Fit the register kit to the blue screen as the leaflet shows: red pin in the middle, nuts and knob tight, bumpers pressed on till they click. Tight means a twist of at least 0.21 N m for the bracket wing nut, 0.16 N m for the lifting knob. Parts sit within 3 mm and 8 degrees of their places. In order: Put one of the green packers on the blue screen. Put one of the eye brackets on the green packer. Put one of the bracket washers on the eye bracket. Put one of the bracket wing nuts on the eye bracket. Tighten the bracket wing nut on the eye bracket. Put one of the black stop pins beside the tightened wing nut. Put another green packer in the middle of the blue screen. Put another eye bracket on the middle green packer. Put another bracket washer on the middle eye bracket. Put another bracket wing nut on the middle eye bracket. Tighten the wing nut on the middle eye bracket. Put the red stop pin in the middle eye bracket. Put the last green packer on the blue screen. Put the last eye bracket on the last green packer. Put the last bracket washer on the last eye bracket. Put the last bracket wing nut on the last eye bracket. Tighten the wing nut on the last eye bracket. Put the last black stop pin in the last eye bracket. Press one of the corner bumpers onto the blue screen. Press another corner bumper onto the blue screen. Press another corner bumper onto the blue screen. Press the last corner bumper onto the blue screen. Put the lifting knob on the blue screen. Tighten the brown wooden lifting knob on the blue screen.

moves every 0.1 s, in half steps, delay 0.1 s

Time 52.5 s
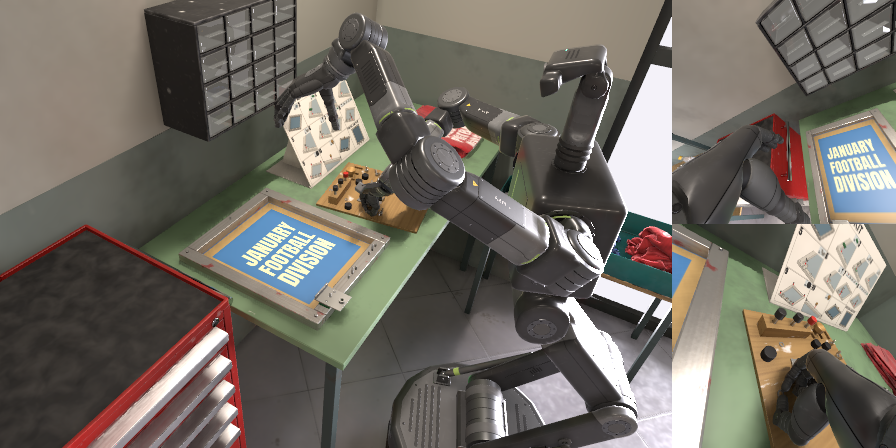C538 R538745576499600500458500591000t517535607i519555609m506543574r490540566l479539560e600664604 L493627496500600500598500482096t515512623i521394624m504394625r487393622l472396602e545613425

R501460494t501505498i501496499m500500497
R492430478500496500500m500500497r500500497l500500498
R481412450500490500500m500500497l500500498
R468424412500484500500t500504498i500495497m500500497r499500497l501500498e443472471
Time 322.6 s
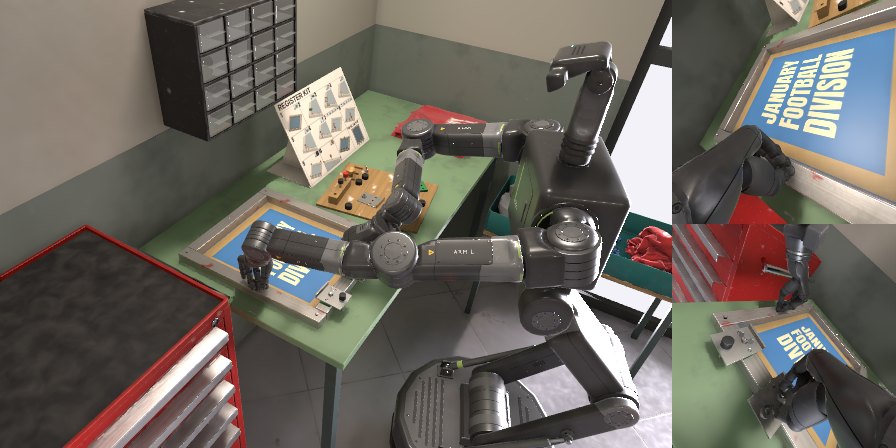C538 R525732498500600500400500506008t514531624i515563626m506544574r490540566l478540559e569676574 L467736481505599484534484407000t513454622i521456623m505451623r488449622l472412610e540674440

R497468507500448500500i499495499e513458539
R495470505500438498500
R498476502500436498500t499501500i499494498
R496488499500456500500t498500500i499500500
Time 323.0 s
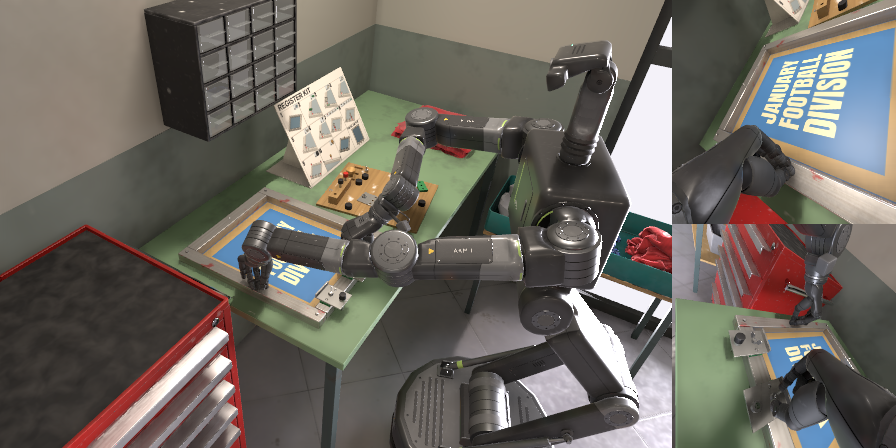C538 R525727499500600500403500475006t517531624i515561625m506544574r490540566l478540559e572670581 L467736481505599484534484407000t513454622i521456623m505451624r488449622l472412610e540673440

Ri499503500
hold
Ri500502500
hold
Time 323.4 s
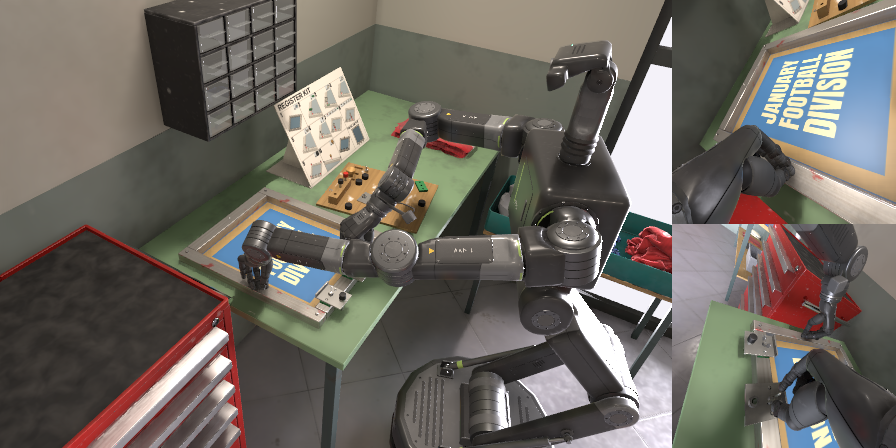C538 R525725499499600500410500457006t515531624i515562625m506544574r490540566l478540559e573667584 L467736481505599484534484407000t513454622i521456623m505451624r488449622l472412610e540673440

hold
hold
R492504498
R490506498
R490504498
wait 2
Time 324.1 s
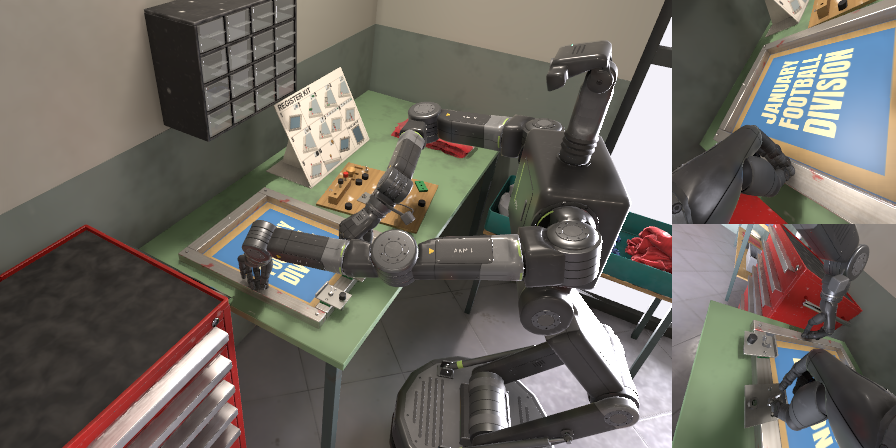C538 R525726499500600500410500457006t515531624i516562625m506544574r490540566l478540559e573668584 L467736481505599484534484407000t513454622i521456623m505451624r488449622l472412610e540673440

hold
Rt500495501i499507502m500500504r500500501
Rt499482503i499521503m499502520r500498512l501498506
Rt500467501i502533501m498523542r498508537l501500526
Rt500463498i503532498m496555545r497540553l497523546
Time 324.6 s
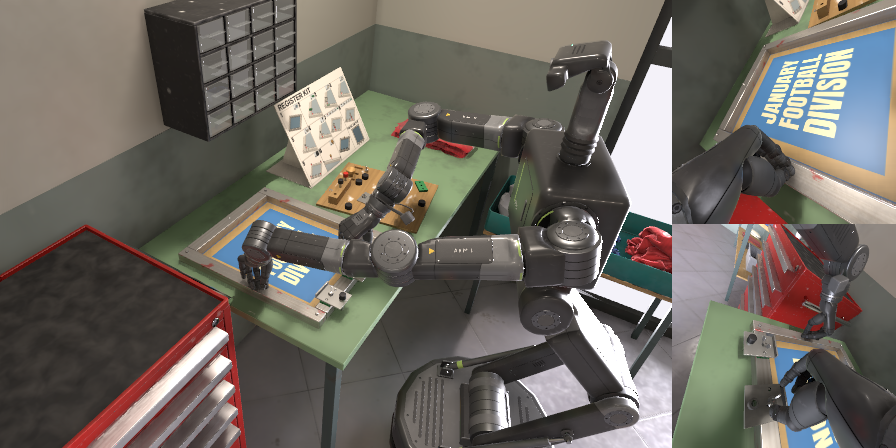C538 R525726499500600500410500457024t514521627i515576628m506543587r490538573l479538563e573668584 L467736481505599484534484407000t513454622i521456623m505451624r488449622l472412610e540673440

Rt501473496i503523496m498553530r496565541l492558539
Ri504512497m500540509r498551520l492562517
Rm501518500r501526502l497539498
Rr501512498l500516493
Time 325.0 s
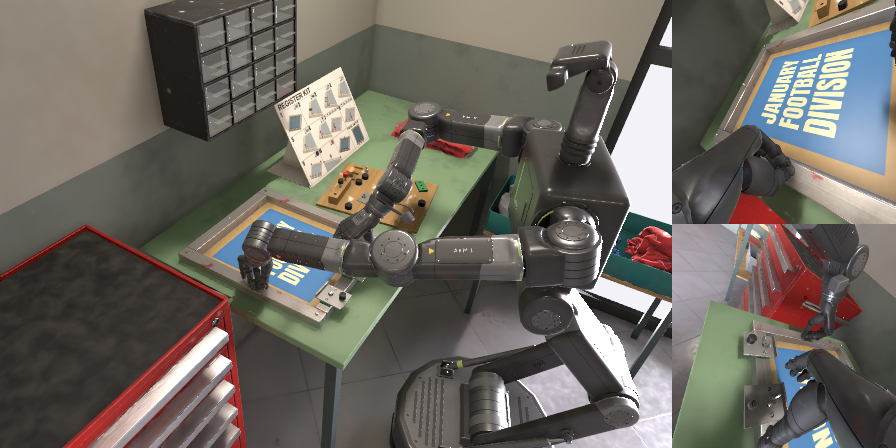C538 R525726499500600500410500457096t515489623i519605624m504601626r486597624l472595607e573668584 L467736481505599484534484407000t513454622i521456623m505451624r488449622l472412610e540673440

R496502501500496498500t500503501i501497501m500497500r501503498l501493503
R498502500496484497500t500508501i501491501m500489499r500495498l500496502
R498502500495470495500t500511501i500489501m500489500r500490499
R500502498493462495500t500512500i500488500m500489500r500489500l500496502
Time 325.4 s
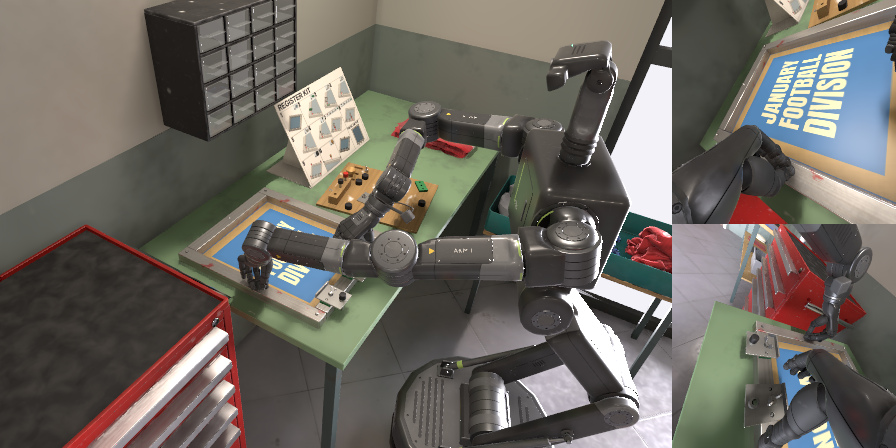C538 R525726499501600499413500451090t515494624i521599626m504598625r488598622l472595607e573667584 L467736481505599484534484407000t513454622i521456623m505451624r488449622l472412610e540673440

R500500498493460495500t500511500i500489500m500488500r500487500l500492502e508484514
R500500498493462495500t500512500i500489500m500488500r500487500l500488501
R498498498493460495500t500513500i500489500m500488500r500488500l500488500
R498500498493460493500t500511500i500489500m500488500r500488500l500489500
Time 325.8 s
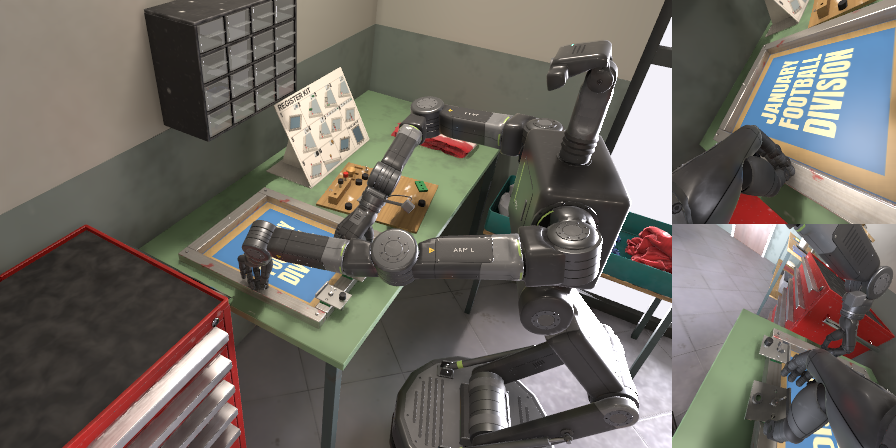C538 R526725498505600496428500430061t515508624i521585626m504584625r488583621l473583609e575665587 L467736481505599484534484407000t513454622i521456623m505451624r488449622l472412610e540673441

R498500498495460493500t500510500i500488500m500488500r500488500l500488500
R498500498495462493500t500510500i500488500m500488500r500488500l500487500
R500502498495462493500t500510500i500487500m500488500r500489500l500490500
R498506498497474495500t500510500i500494500m500494500r500495500l500495500
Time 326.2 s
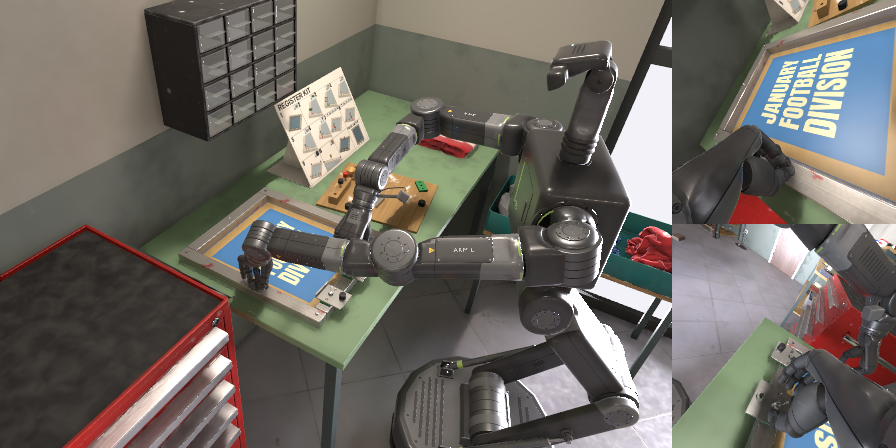C538 R527725498510599494449500414033t515521625i521570626m504569626r488568622l473568609e574665587 L467736481505599484534484407000t513454622i521456623m505451624r488449622l472412610e540673441

R496510497498488498500t500509500i500494500m500495500r500496500l500498500
R496514499t500509498i500493498m500496499
R496514501t500501500i500497500m500498500
R496510501t500504499i500497499m500498499
